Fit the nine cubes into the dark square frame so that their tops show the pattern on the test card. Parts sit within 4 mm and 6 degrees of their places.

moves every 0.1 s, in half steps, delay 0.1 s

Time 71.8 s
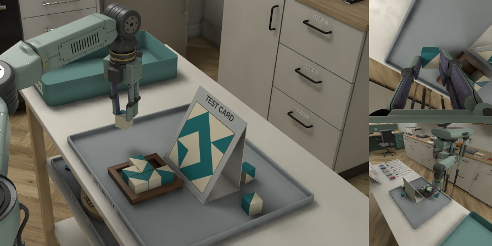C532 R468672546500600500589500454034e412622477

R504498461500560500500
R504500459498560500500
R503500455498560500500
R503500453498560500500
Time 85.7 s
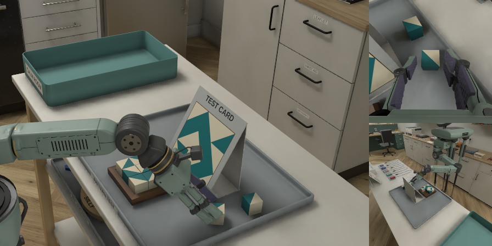C532 R523690477569572496494500400052e390656472

R506444499501500534500
R508438499503500544500
R510446499503500550500
R510468501504500552500
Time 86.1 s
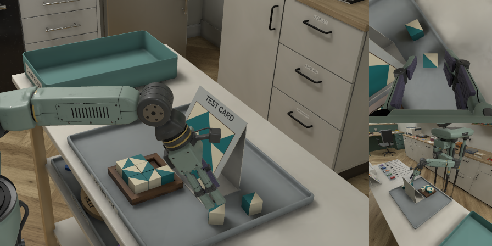C532 R524679477548587497494500400052e402638477

R512494500504500552500
R510520499503500548500
R508534499502500542500
R506536501502500530500
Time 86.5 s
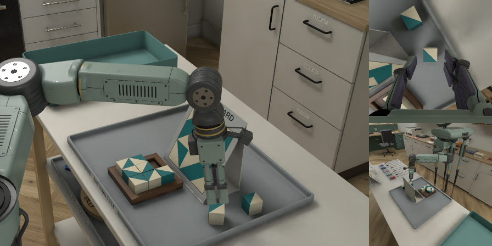C532 R526679477513599499494500400052e425621479

R504530499503500520500
R502520500502500512500
hold
hold
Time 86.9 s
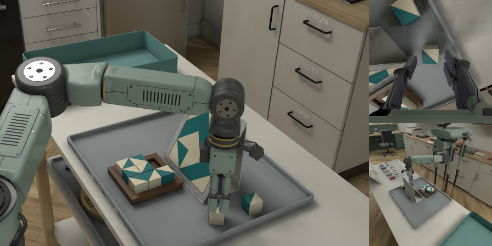C532 R527684477500600500494500400052e437620479

hold
R500508500
R500516500
R500520500
R500520500500502500460
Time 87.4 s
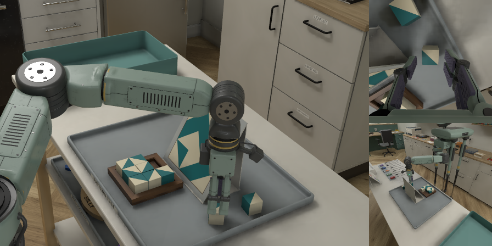C532 R527686477500600500494500400052e437621479

R500516500500502500460
R500508500500500500460
R498504500500500500460
R498502500500500500461
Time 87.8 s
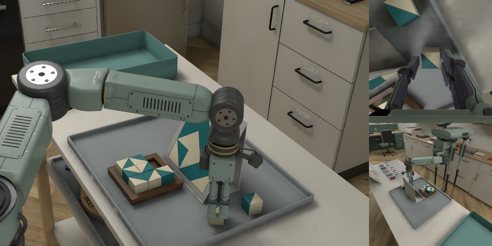C532 R527689477500600500493500400039e437623479

hold
hold
R500488500
R498472502500498500500
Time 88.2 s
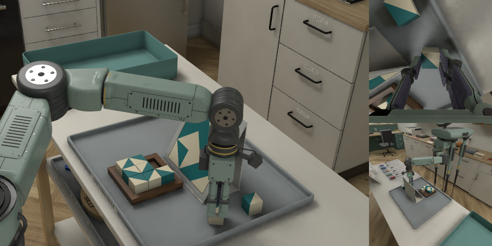C532 R527689477500600500493500400034e437622479

R489454510500494500500
R481442521500488500500
R467438537500480500500
R453444553500474500500
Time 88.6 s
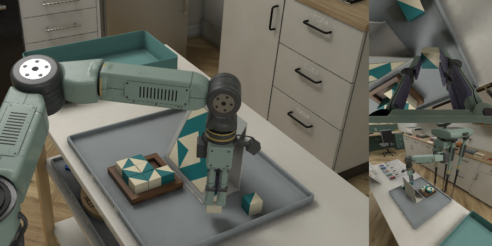C532 R524680479500600500498500400034e434618478

R439460568500472500500
R429480577500470500500
R425496582500470500500
R427504582500470500500
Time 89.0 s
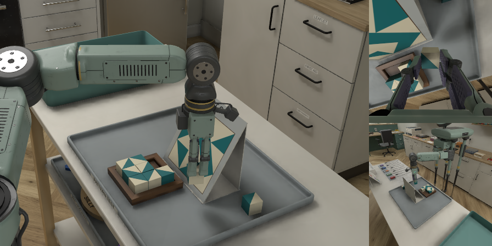C532 R510671496500600500522500402034e420614476

R438510570500470500500
R443514563500470502500
R453516551500474502500
R465516540500478500500
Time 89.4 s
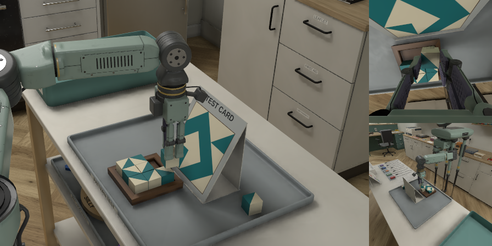C532 R498673509500600500540500408034e414616476

R478514526502486500500
R486508514502492500500
R493504507
hold
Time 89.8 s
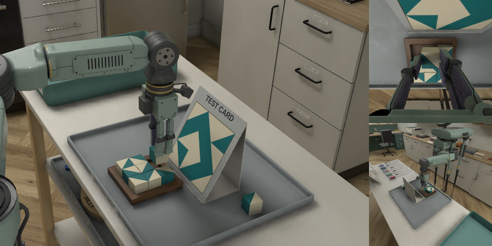C532 R492676515500600500551500414034e411617476

hold
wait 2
R502506500
R502512500
R500520498500500502500
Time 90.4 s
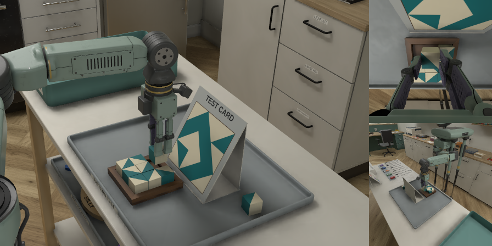C532 R492677516500600500551500414034e411618476

R499524496
R499524496
R499522496
R499516496
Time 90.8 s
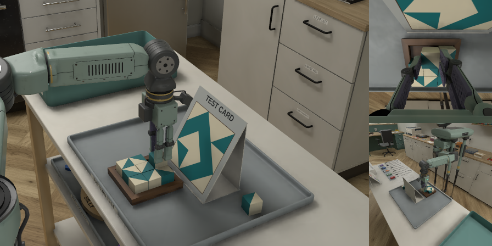C532 R492681515499600500551501414034e411619476

R500512498
R500512500
R500512500
R500508500
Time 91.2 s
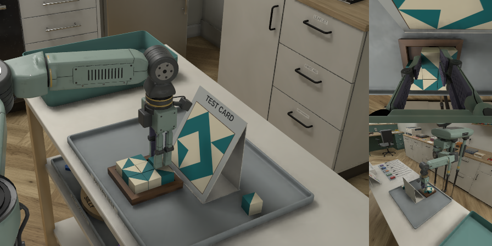C532 R492685514499600500551501414034e410620477

hold
hold
R500498500500500500518
hold
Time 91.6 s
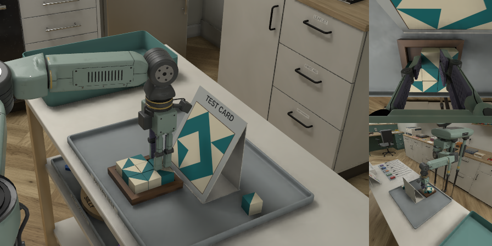C532 R492686514500600500551500414035e410621477

R500500500
hold
hold
hold
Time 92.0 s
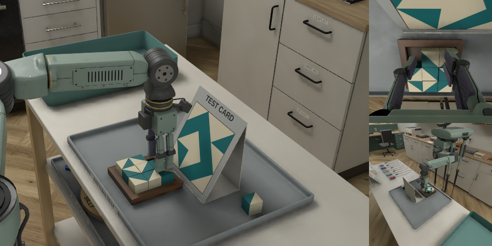C532 R492686514500600500551501414053e410621477

R500498500
R500494500
R502490498
R508484487
R518478471
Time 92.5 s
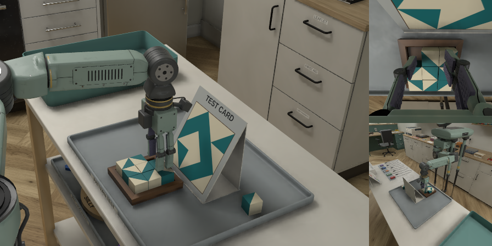C532 R492684514500600500551501414053e410620477

R531478451500502500500
R545482433500504500500
R558490415500504500500
R567496405498504500500
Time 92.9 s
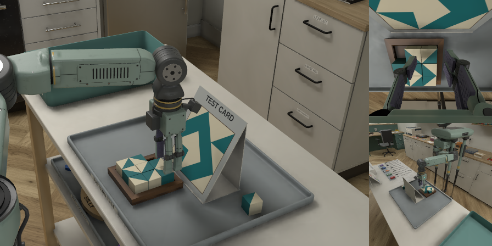C532 R499680504500600501550501413053e413617476

R580498399498504500500
R585498406500504500500
R584500427500504498500
R583502447498504498500
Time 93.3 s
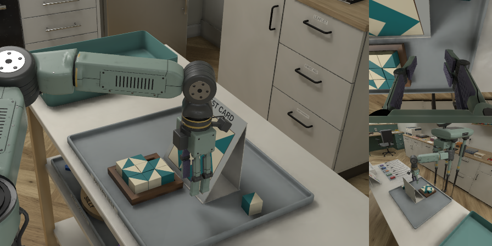C532 R517679481499600501547501412053e429614477

R581502476498504500500
R576504497500504500500
R569508514500504498500
R560510525500504498500
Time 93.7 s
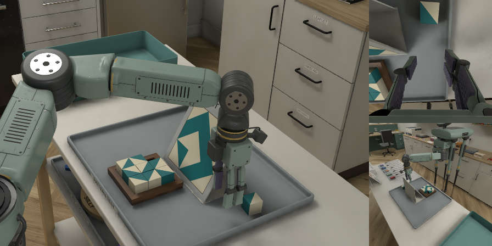C532 R534680477499600500544500410053e446616476

R549512531
R541514532502504498500
R532514528
R526512522500504500500
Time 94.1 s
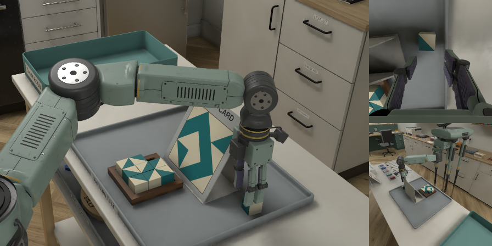C532 R544682483500600500542500409053e454619475

R516508516
R510504511
R503502506502500498500
hold
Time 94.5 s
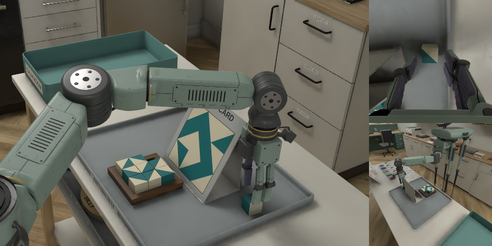C532 R548684486499600499540500409053e459622475

hold
hold
R500508500
R500514500
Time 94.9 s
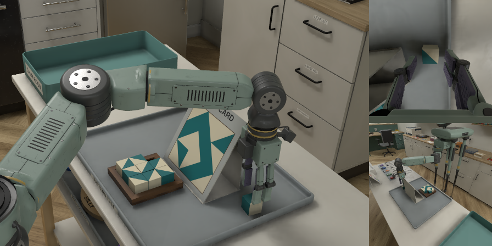C532 R548684486500600500540500409053e458622475

R500518500
R500518500500500500460
R500516500500500500460
R500510500500500500460
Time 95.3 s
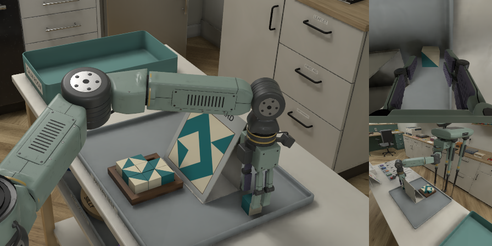C532 R548689486500600500540500409045e458624475

R500504500500500500460
R500500500500500500463
hold
hold
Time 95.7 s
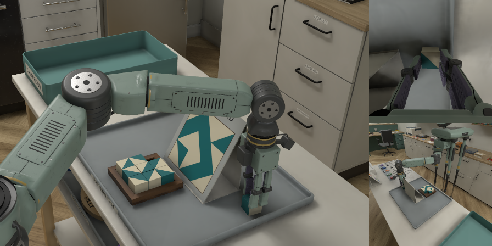C532 R548689486500600500540500409034e458624475

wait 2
R500486500
R500470500
R498448500500498500500
R495436497500496500500
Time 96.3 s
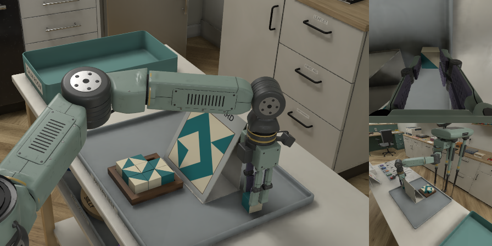C532 R548686486500600500540500409034e458622475

R487428492500486500500
R476430487500474500500
R461442482500460502500
R450460477498452502500e450472501
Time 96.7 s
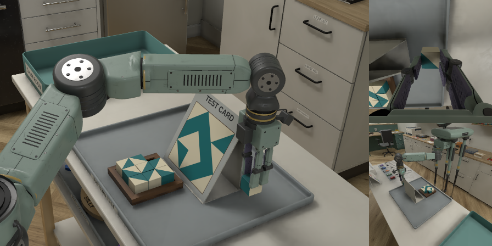C532 R545671485501600500550500414034e455614473

R436480475498448500500e435494512
R424494479498448500500e423502513
R418500490498448500500e419504512
R416500504498448502500e421516512
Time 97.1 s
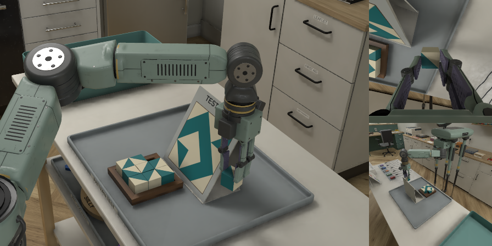C532 R532666480501600500579500438034e441611475

R415502527498448502500e422514506
R416506547498446500500e421504498
R417508569500446500500e428500494
R422514586500448502500
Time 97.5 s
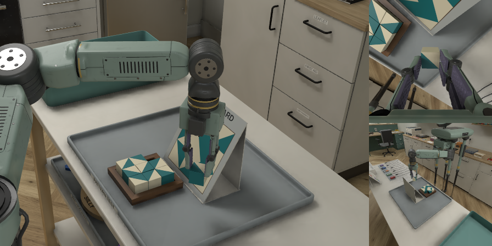C532 R513666485501600500596499474034e423613476

R428520598500448502500
R436522599500448500500
R445522591500448500500
R452524584500450502500
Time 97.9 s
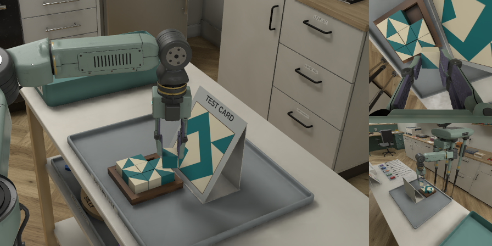C532 R498670505500600499599500513034e412614475

R462524570502456502500
R473520552502464500500
R481514535502474500500
R489508520502486500500
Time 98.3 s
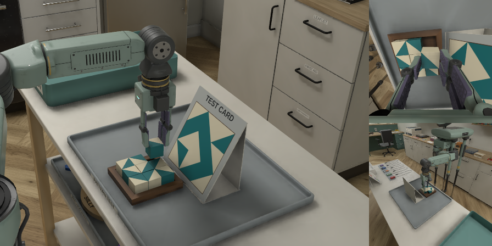C532 R488675521500600499588500547034e411617476

R495504509
R498502502500498500500
R500500500
hold
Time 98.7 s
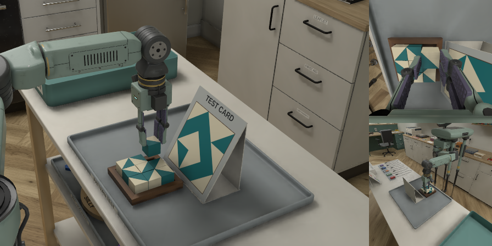C532 R487676523500600500586500551034e410617476

hold
hold
R502506500
R502512500
R500520498
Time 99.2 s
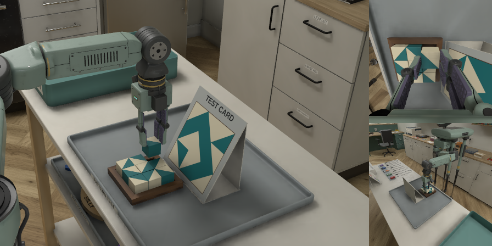C532 R488677523500600500586500551034e411617476

R499524496
R499522496
R499520496
R497518496
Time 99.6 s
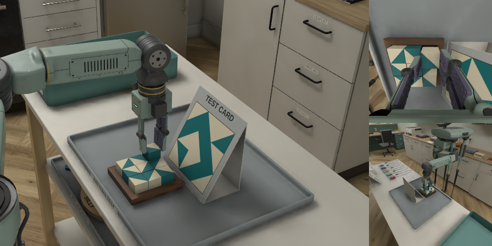C532 R488682522500600500586500551034e410619476

R498512498
R500510500
R500512500
hold
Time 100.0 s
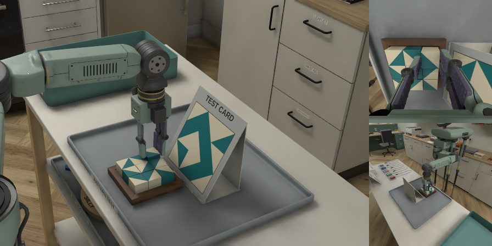C532 R487685522500600500586500551034e409620476

R500502500
hold
hold
R500500500500500502518
hold
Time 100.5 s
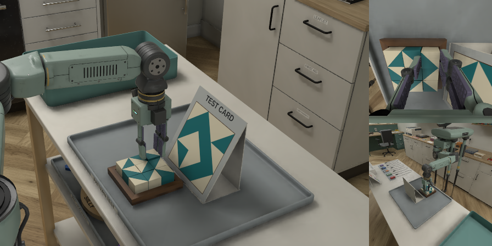C532 R487685522500600500586500551035e409621477

R500500500500500500500
hold
hold
hold
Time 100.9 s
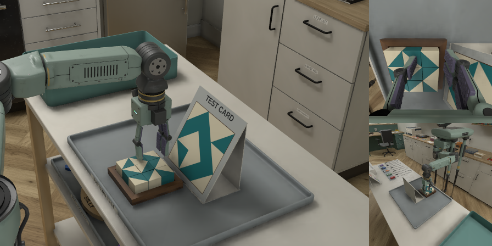C532 R487685522500600500586500551053e409621477

R500492500
R500476500
R497454494504500499500
R494434487508500497500
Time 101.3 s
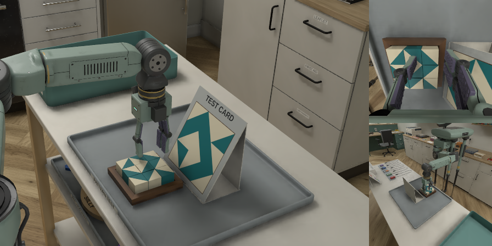C532 R487682522500600500586500551053e410620476

R488420472513498494500e460462476
R482414458521498491500e439476471
R476422447525498490500e426484464
R473436437525500488500e422502465
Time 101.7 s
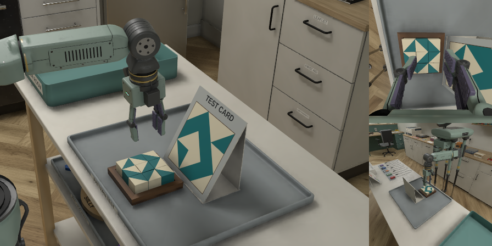C532 R484665515505599513585489551053e401613471

R472458435527500488500e424508465
R473484439527500488500e425508461
R478504449525502488500
R482518460519502491500
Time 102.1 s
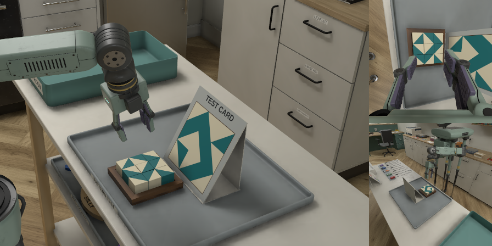C532 R478657501514593534583471547052e384613463

R488520472515502492500
R491514483509502495500
R496508488
R499504496500500500500
